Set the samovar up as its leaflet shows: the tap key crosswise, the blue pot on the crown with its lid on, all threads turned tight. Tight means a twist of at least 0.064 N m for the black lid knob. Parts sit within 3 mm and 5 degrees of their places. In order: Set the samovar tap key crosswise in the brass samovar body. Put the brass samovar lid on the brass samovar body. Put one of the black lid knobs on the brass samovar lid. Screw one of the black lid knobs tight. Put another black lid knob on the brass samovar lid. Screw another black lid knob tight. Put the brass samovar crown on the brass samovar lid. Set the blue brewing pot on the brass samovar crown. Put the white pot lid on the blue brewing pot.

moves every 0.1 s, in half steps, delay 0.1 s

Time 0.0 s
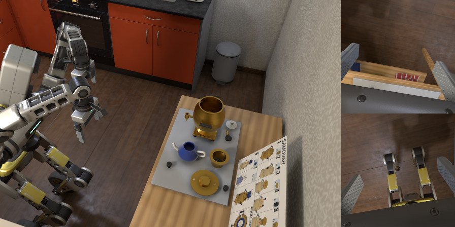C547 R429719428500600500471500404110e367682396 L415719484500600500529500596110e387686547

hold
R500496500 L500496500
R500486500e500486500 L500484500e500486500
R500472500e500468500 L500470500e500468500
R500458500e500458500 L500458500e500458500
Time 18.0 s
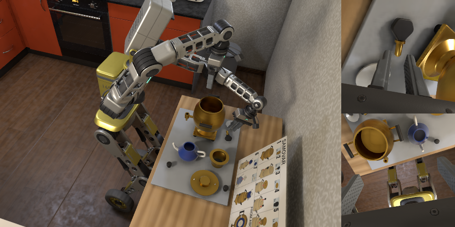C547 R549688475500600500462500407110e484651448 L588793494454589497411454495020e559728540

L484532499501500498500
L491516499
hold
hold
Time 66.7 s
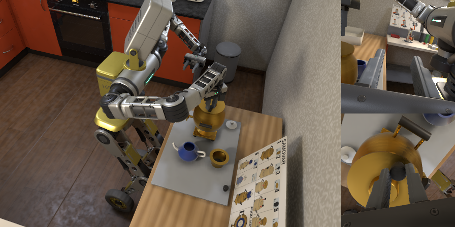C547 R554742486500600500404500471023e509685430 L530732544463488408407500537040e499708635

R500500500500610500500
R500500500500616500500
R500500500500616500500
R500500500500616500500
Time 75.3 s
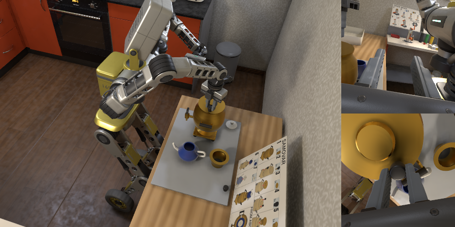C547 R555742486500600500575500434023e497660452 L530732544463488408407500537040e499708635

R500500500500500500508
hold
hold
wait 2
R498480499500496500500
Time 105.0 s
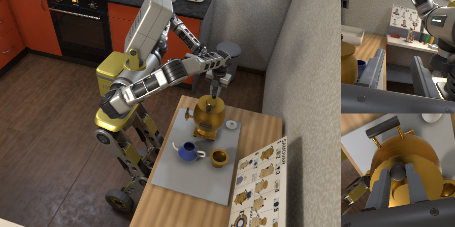C547 R562742510500600500583500444023e508672464 L530732544463488408407500537040e499708635

R496500500500528500500
R497500501
R497500501501502503500
hold
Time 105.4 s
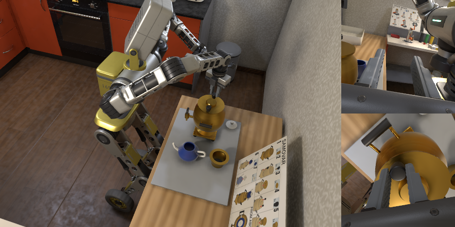C547 R562742510501600500575500434023e507671465 L530732544463488408407500537040e499708635

hold
R497498501500496500500
R497498501500492500500
R499498502500490500500
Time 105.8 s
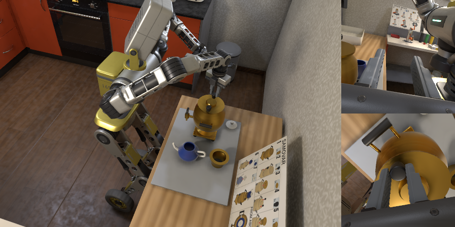C547 R562742510500600500577500436023e507671465 L530732544463488408407500537040e499708635

R499498502500492500500
R499498502500492500500
R500498500500492500500
R500498500500494500500
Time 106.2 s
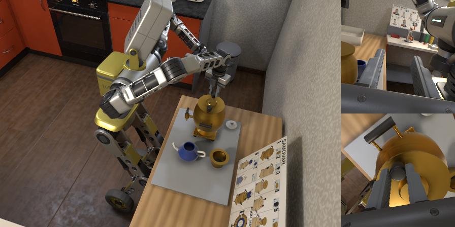C547 R561742510500600500580500440023e507672465 L530732544463488408407500537040e499708635

hold
hold
R500500500500500500510
R500500500500500500508
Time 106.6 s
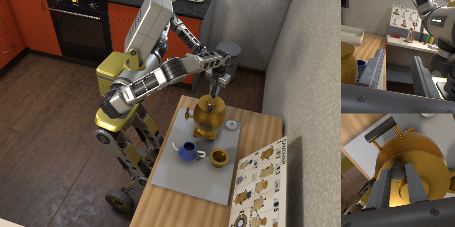C547 R561742510500600500581500441027e508672465 L530732544463488408407500537040e499708635

hold
hold
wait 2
R501476498500498500500
R501454494500492500500
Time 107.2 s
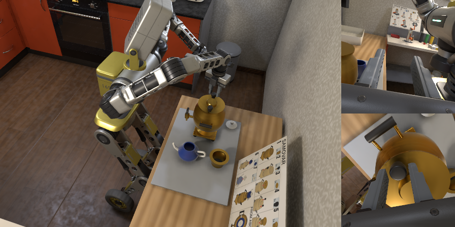C547 R561742510500600500581500441031e507671465 L530732544463488408407500537040e499708635

R503446469500472500500
R505450439500450500540
R509464409500434500540
R511482391500424500540
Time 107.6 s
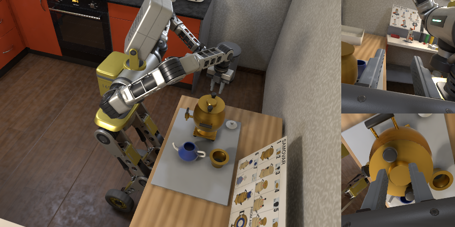C547 R563730501501600500594500465060e505668454 L530732544463488408407500537040e499708635

R512502383500422500539
R512518383500424500500e491516417
R510534389499426502500
R510548396497428501500
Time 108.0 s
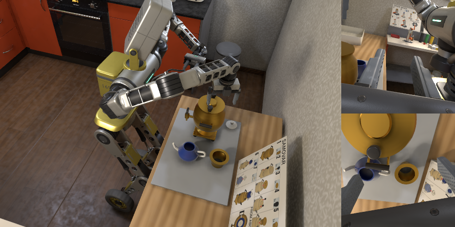C547 R565732475500600501598499522110e504672436 L530732544463488408407500537040e499708635

R511566403498434499500
R509580414500442500500
R507592429500450500500
R506602445498458499500
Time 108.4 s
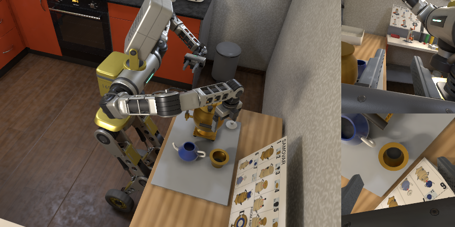C547 R568747455500600500577500564110e504683422 L530732544463488408407500537040e499708635

R504606463498468499500
R503602476500478500500
R501578487500486500500
R501552494500492500500
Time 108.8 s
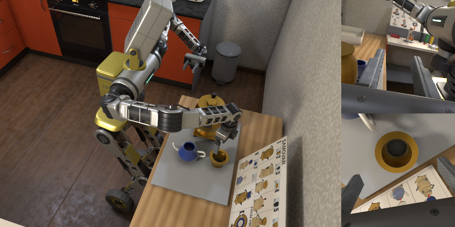C547 R568769448500600500560500580110e506694419 L530732544463488408407500537040e499708635

R501526498
hold
R499500502
hold
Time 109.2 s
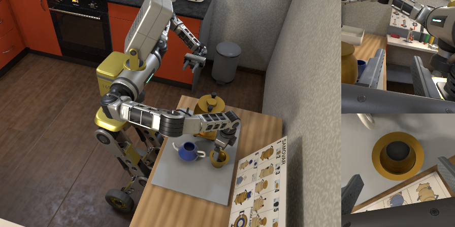C547 R568774447500600500558500581110e507696418 L530732544463488408407500537040e499708635

R500502500
R500516500
R499534502
R499550502499500497500
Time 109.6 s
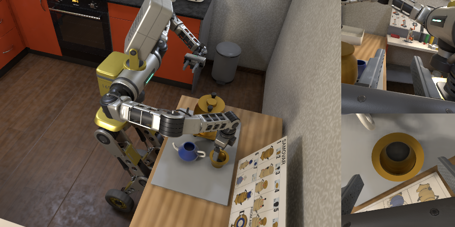C547 R568777447500600500559500581110e507698419 L530732544463488408407500537040e499708635

R500558500e510522506
R500550500
R500534500
R500518500
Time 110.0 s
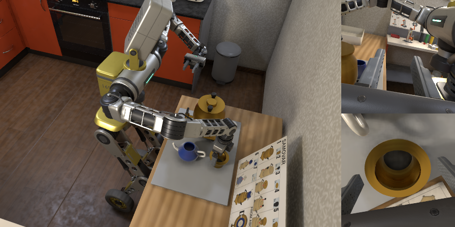C547 R568788448501600500559500581110e509702420 L530732544463488408407500537040e499708635

R500506500
hold
hold
R500500500500502500460
R500500500500502500460
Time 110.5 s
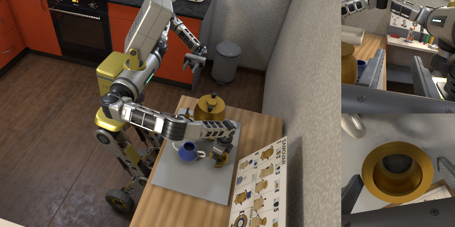C547 R568789448501600500559500581110e509703420 L530732544463488408407500537040e499708635

R500500500500500500460
R500500500500500500490
R500486500500500500490
R500466500500500500490
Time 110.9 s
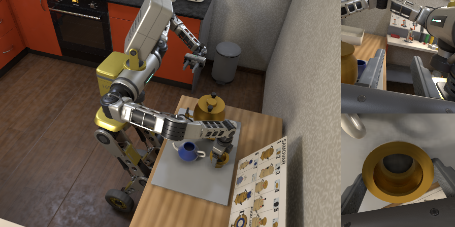C547 R568789448501600500559500581093e509702420 L530732544463488408407500537040e499708635

R499438502
R500412504
R500396507
R498392511
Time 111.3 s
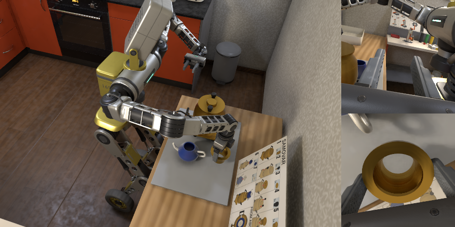C547 R568774448501600500559499581093e506693419 L530732544463488408407500537040e499708635

R497394517
R495396523
R495398530
R495400539
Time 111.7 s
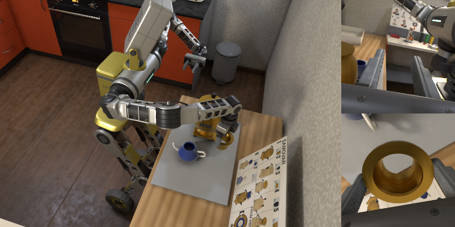C547 R567751452501600500559499581093e503683421 L530732544463488408407500537040e499708635

R491404549e496452537
R489410559
R486420571
R485432580
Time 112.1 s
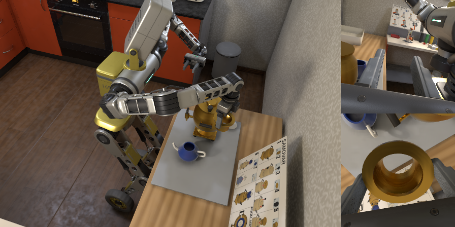C547 R565730464501600500559500581093e502673430 L530732544463488408407500537040e499708635

R485448589
R482468597
R481492599
R482516597
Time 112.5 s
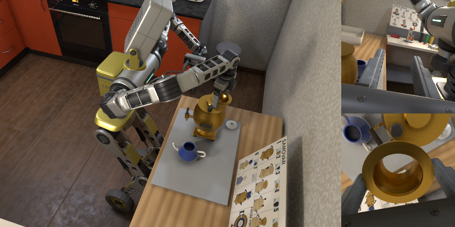C547 R561721484501600500559500581093e504669442 L530732544463488408407500537040e499708635

R486532576
R491538544
R497530517502500501500
R500514504
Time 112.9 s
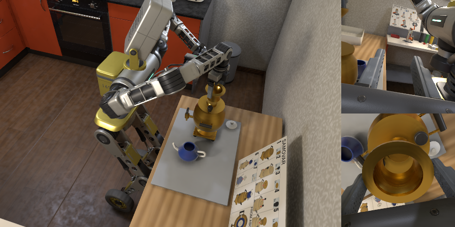C547 R558727498501600500559500581093e506671448 L530732544463488408407500537040e499708635

hold
hold
hold
R498502499
R497506501
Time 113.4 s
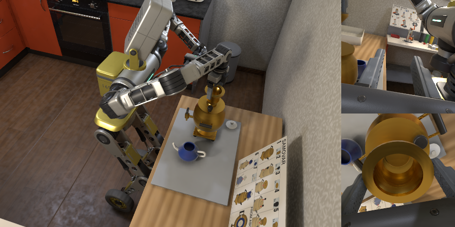C547 R558728498500600500559500581093e506671448 L530732544463488408407500537040e499708635

R497508501498500499500
R497510501
R499510502
R500510500
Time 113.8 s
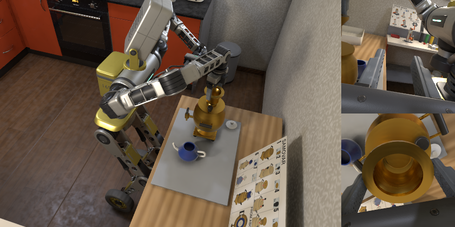C547 R558730498501600499559500581093e507671447 L530732544463488408407500537040e499708635

R500508500
R500508500
R500510500
R501510498
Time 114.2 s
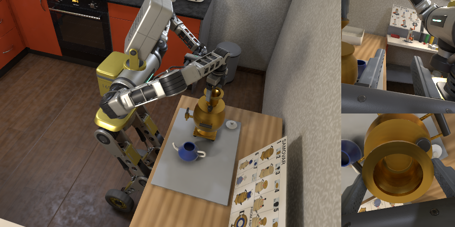C547 R558732498501600499559500581093e507672447 L530732544463488408407500537040e499708635

R501510498
R500510500
R500510500
R500510500
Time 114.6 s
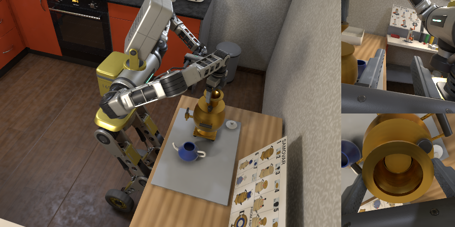C547 R558735498501600499559500581093e508673447 L530732544463488408407500537040e499708635

R500510500
R500508500
R500506500
hold
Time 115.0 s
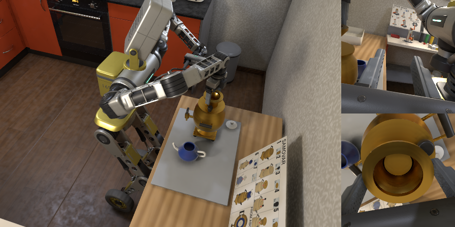C547 R558737498501600499559500581093e508673447 L530732544463488408407500537040e499708635

hold
R500502500500500500517
hold
hold
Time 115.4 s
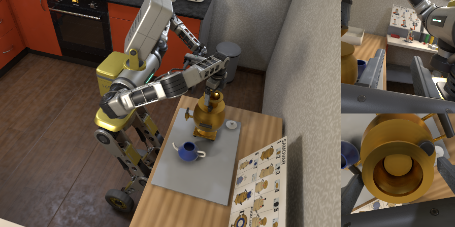C547 R558737498501600500559500581110e508674446 L530732544463488408407500537040e499708635

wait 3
R500474500
R498448496500498500500
R485436479500494500500e473470486
R469440455500488500500
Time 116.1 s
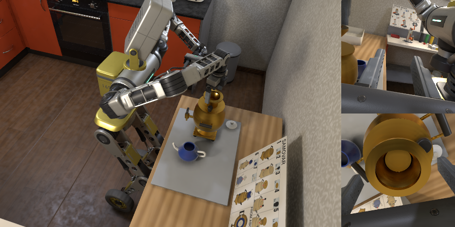C547 R557730497501600500558500581110e505670446 L530732544463488408407500537040e499708635

R452460426500482500500
R440486404500478500500
R436518399501476503500
R437546404501478503500
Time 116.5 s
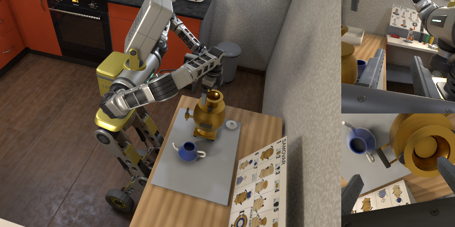C547 R547723480502600500546499589110e494667426 L530732544463488408407500537040e499708635

R447574415499482502500
R455594428499484502500e465534431
R464606445499486502500
R471614459499490502500
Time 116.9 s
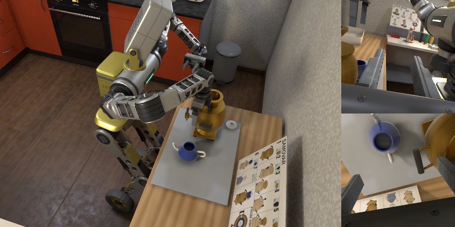C547 R536741462501600500533500594110e486675410 L530732544463488408407500537040e499708635

R482618472500492500500
R490612482500494500500
R494588491
R497560498
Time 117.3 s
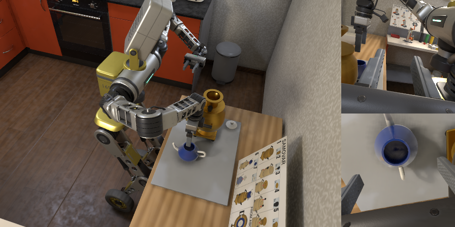C547 R532765457500600500528500596110e489685405 L530732544463488408407500537040e499708635

R500530500
R500508500
hold
hold
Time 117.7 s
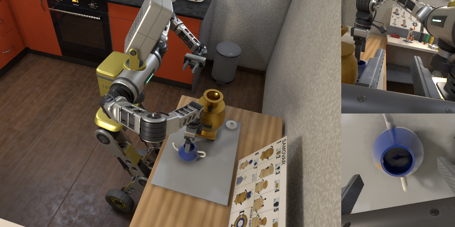C547 R532771457500600500528500596110e491686405 L530732544463488408407500537040e499708635

R500520500e507502504
R498540499
R498558499502498501500
R500566500
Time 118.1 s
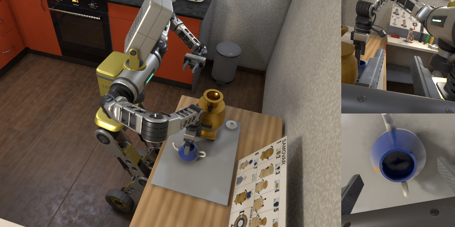C547 R532779457500600500528500596110e493690406 L530732544463488408407500537040e499708635

R500572500500500500500
R502568501
R500556500e514548497
R500540500e505542492
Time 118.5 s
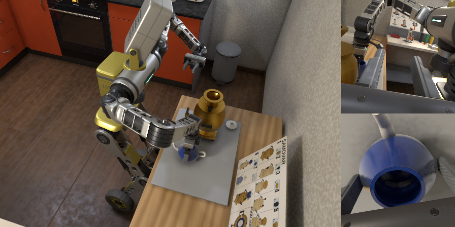C547 R532793457499600500528500596110e498699407 L530732544463488408407500537040e499708635

R500522500
R500506500
hold
hold
R500500500500500500460
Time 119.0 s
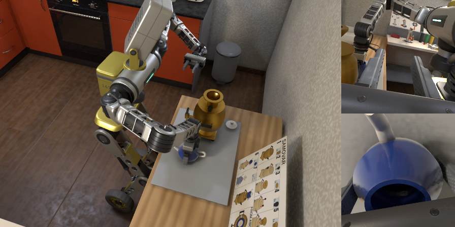C547 R532796457500600500528500596110e498702406 L530732544463488408407500537040e499708635

R500500500500500500460
R500500500500500500460
R500500500500500500490
R500496500500500500490
R500474500500500500490
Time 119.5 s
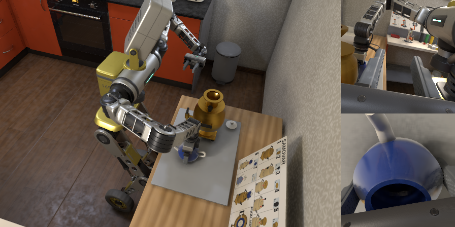C547 R532796457500600500528500596102e498702406 L530732544463488408407500537040e499708635

R502446501500502500500
R502416501500506500500
R502396504500508500500
R505386508500512500500
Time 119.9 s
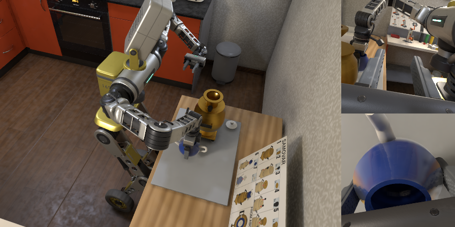C547 R532779457500600501531499595102e493693404 L530732544463488408407500537040e499708635

R507384511500516500500e476440509
R511386516500520500500e481440516
R513388520499524502500
R517390525499530502500
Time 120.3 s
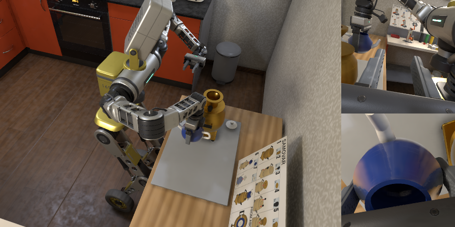C547 R534754460500600500545500589102e489681407 L530732544463488408407500537040e499708635

R522392533500534500500
R527396543500542500500
R532402551500550500500
R540412560500560500500
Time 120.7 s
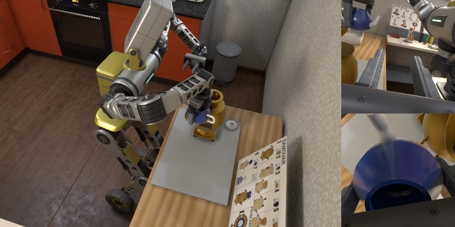C547 R540731469500600500571500570102e490670417 L530732544463488408407500537040e499708635

R547426569500570500500e525454589
R550446578500578500500
R554468583501582498500
R554498580499582497500
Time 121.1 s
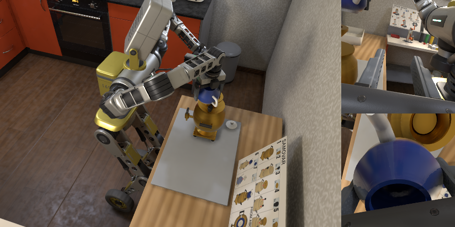C547 R550719486500600500598500520102e497663438 L530732544463488408407500537040e499708635

R549522573500578500500
R533536549500560500500
R519540526501538498500
R506524509501518498500
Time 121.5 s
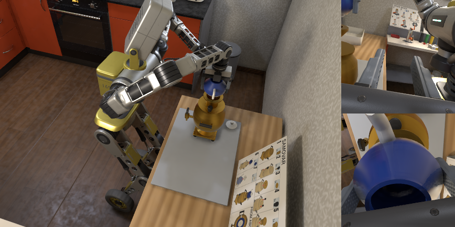C547 R558725498500600500597500475102e502665452 L530732544463488408407500537040e499708635

R502508501
hold
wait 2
R500504500
R499508502
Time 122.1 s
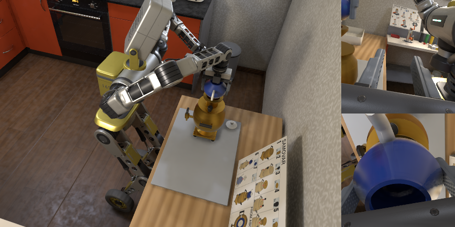C547 R558727498500600500596500473102e503666452 L530732544463488408407500537040e499708635

R499510502
R500510500
R498510499
R498510499
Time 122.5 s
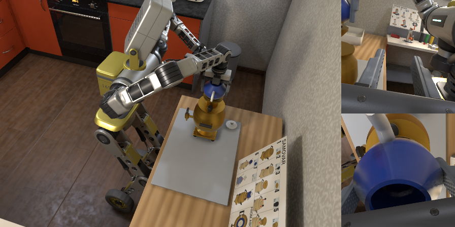C547 R558729498500600500596500473102e503666451 L530732544463488408407500537040e499708635

R500510500
R500510500
R500506500
hold
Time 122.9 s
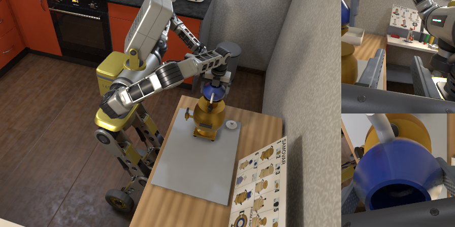C547 R558731498500600500596500473102e504667451 L530732544463488408407500537040e499708635

hold
R500502500500500500510
hold
hold
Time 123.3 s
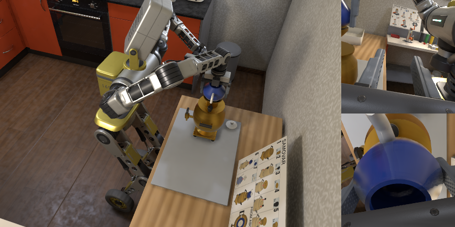C547 R558732498501600500596499473110e504667451 L530732544463488408407500537040e499708635

hold
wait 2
R500476500 L524508499514502492503
R500450500 L552518497530506486500
R500422500 L581528491542510481500
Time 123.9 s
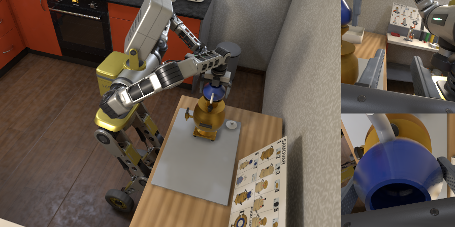C547 R558728498501600500596500473110e503665452 L534734544462496408408500538043e503709635

R498410499 L602536483550510477500
R487420490 L611542473554510474500
R472442478 L612546464555510473500
R447468456 L608550452554508470500
